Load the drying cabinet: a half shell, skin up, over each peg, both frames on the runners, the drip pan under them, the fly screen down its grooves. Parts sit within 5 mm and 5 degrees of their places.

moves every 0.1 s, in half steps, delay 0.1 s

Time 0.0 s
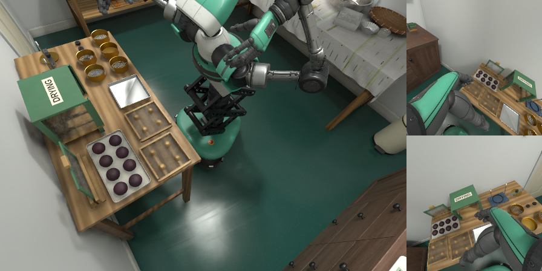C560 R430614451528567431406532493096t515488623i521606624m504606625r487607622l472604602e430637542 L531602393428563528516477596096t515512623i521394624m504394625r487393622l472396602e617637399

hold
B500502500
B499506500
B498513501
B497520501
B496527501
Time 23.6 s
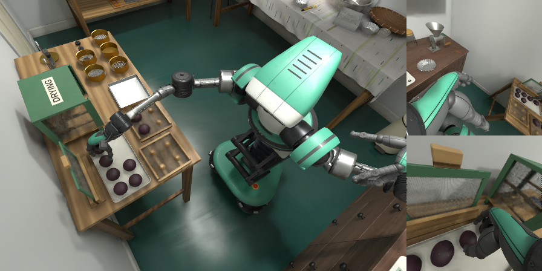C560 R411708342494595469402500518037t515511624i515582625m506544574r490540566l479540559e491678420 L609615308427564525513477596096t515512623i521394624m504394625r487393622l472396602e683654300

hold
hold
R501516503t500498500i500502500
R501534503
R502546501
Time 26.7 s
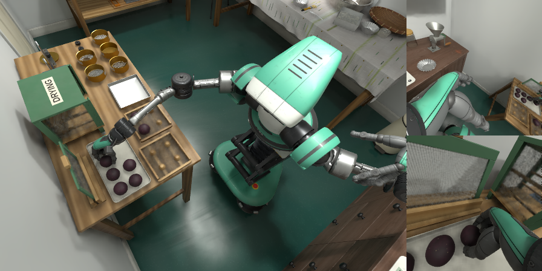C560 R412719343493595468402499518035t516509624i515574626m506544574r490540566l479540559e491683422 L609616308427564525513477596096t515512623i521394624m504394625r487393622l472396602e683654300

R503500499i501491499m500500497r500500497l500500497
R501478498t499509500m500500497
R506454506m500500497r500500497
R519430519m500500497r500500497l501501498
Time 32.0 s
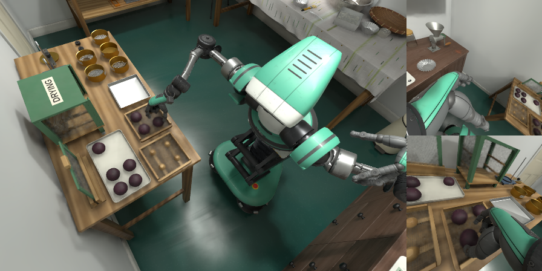C560 R459708395494595469402500518037t515511624i515582625m506544574r490540565l479539559e516678486 L609615308427564525513477596096t515512623i521394624m504394625r487393622l472396602e683654300

R423476453e438508441
R405496443e433506429
R400504441e439506424
R398504440e443504419
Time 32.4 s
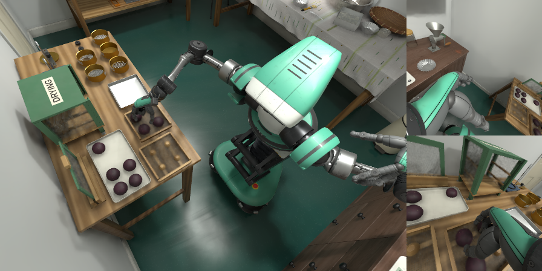C560 R441707383495595469402501518037t515511624i515582625m506544574r490540566l478539559e504679473 L608616308427564525513476596096t515512623i521394624m504394625r487393622l472396602e683654300

R398502440
R400506441
R399504438
R398504440
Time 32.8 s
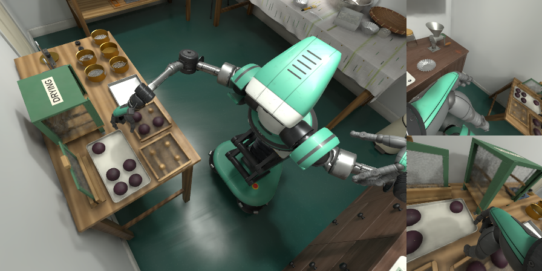C560 R423707372495595469402501518037t515511624i515582625m506544574r490540566l478539559e494680455 L609616308427564525513477596096t515512623i521394624m504394625r487393622l472396602e683654300

R398504440
R404504442
R409504446
R431502460
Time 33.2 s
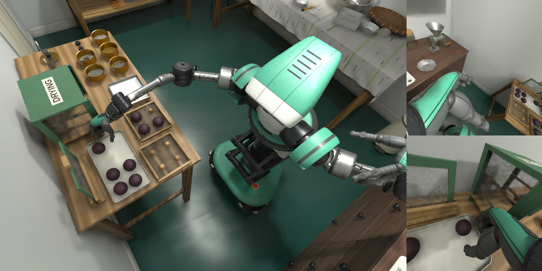C560 R404708360496595469402501518037t515511624i515582625m506544574r490540566l478539559e490679432 L609616308427564525513477596096t515512623i521394624m504394625r487393622l472396602e683654300

R465500480
R489498496
hold
hold
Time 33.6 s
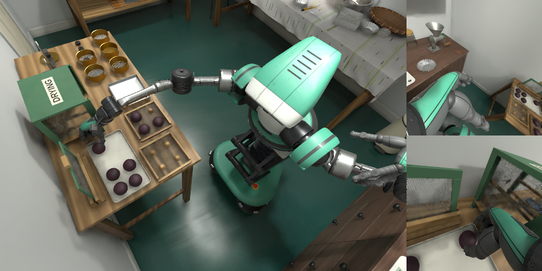C560 R400708358495595469402500518037t515511624i515582625m506544574r490540566l478539559e490678425 L609615308427564525513477596096t515512623i521394624m504394625r487393622l472396602e683654300

R500518500t500498500i500502500
R502534501
R502546501
R502544501
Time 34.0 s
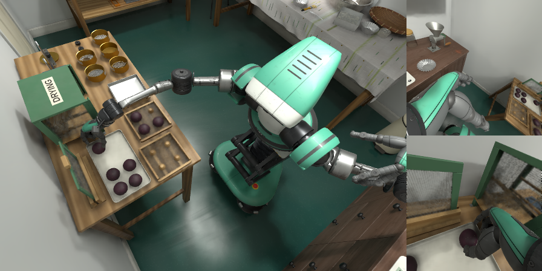C560 R400714358494595469402500518039t515510624i515584625m506544574r490540566l478539559e490680426 L609616308427564525513476596096t515512623i521394624m504394625r487393622l472396602e683654300

R500540500
R500534500
R500520500
R502510501
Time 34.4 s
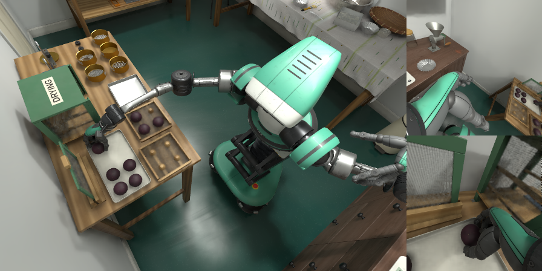C560 R400719358494595468402500518039t516509624i515584625m506544574r490540566l478539559e490683427 L609615308427564525513477596096t515512623i521394624m504394625r487393622l472396602e683654300

hold
Ri500500501
Rt499499501
Rt499506500i500494500
Rt499505500i500495500
Rt499504500i500496500
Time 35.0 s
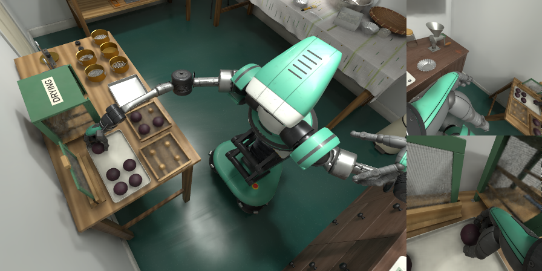C560 R400719358494595468402500518038t516510624i515582625m506544574r490540566l478539559e490683427 L609616308427564525513477596096t515512623i521394624m504394625r487393622l472396602e683654300

Rt499504500i500495500
Rt499504500
hold
Rt499502500i500498500
Rt500507500i501494500m500500498r500500498l500500498
R500498500i501493499m500500497r500500497l501500497
R500476500t499508499m500500497
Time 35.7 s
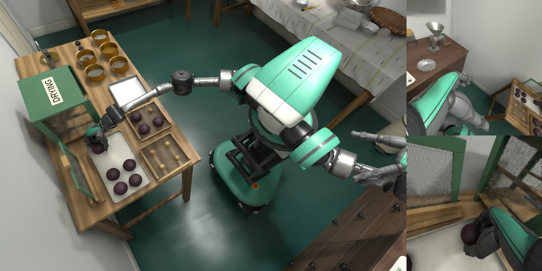C560 R400719358494595469402500518034t516512625i516579626m506544572r490540564l478539558e490683427 L609616308427564525513477596096t515512623i521394624m504394625r487393622l472396602e683654300

R506452506t500508499i500493499m500500497r500500497l501501497
R519430519m500500497r500500497
R539438541
R557464564m500500497r500500497l500500498
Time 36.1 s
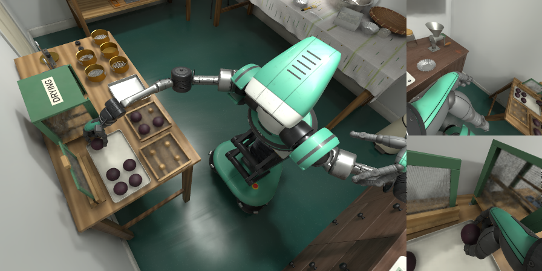C560 R405708362494595469402499518033t516513624i515579625m506544568r490540561l479540555e490679433 L609616308427564525513476596096t515512623i521394624m504394625r487393622l472396602e683654300

R570490581
R572498592m500500497r500501498l500501498
R575498589
R577498583
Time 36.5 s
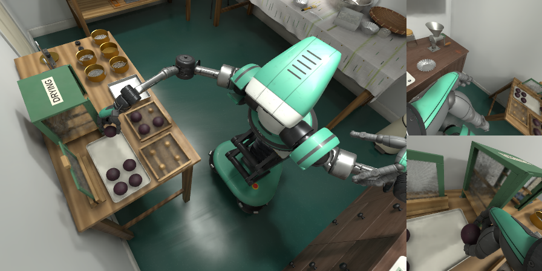C560 R418707378493595469402499519033t516513624i515579625m507544566r490541558l479541553e495680456 L608615308427564525513477596096t515512623i521394624m504394625r487393622l472396602e683654300

R578498581m500501499r500501499
R577498583
R577500583
R576500581
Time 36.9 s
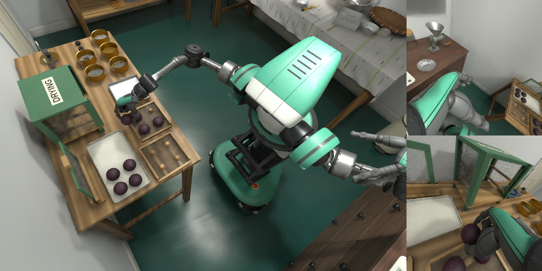C560 R435707396493595469402499518034t516513624i515579625m506545565r490542558l479541552e506680476 L609615308427564525513476596096t515512623i521394624m504394625r487393622l472396602e683654300

R573506578
R570512574
R562516565
R551516555
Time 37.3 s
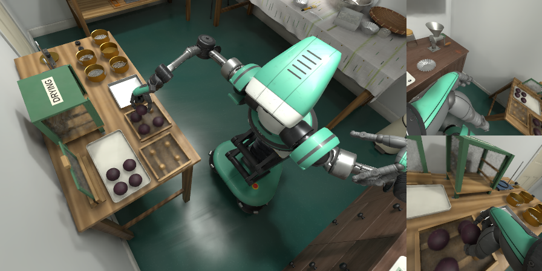C560 R448709410494595469402500518034t516513624i515579625m506545565r490542558l479541552e521677490 L609616308427564525513476596096t515512623i521394624m504394625r487393622l472396602e683654300

R534510537e547498531
R517506518
hold
hold
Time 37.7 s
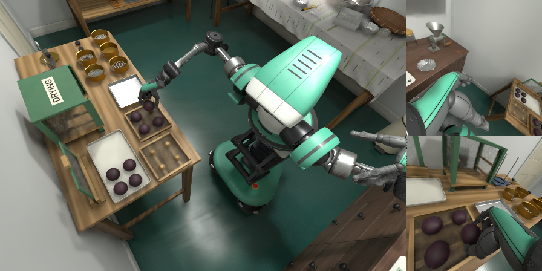C560 R451710413494595469402500518034t516513624i515579625m506545565r490542558l479541552e527677494 L609616308427564525513477596096t515512623i521394624m504394625r487393622l472396602e683654300

hold
R500516500
R502532501
R502542501
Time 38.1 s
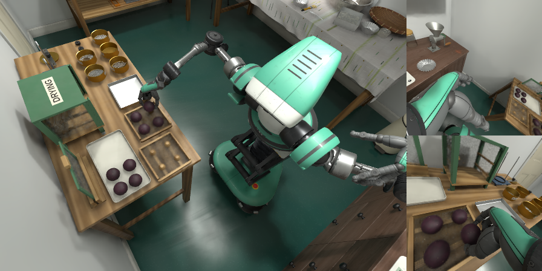C560 R451713413494595469402500518034t516513624i515579625m506545565r490542558l479541552e528677494 L609616308427564525513477596096t515512623i521394624m504394625r487393622l472396602e683654300

R500538500
R500524500
hold
R500500500
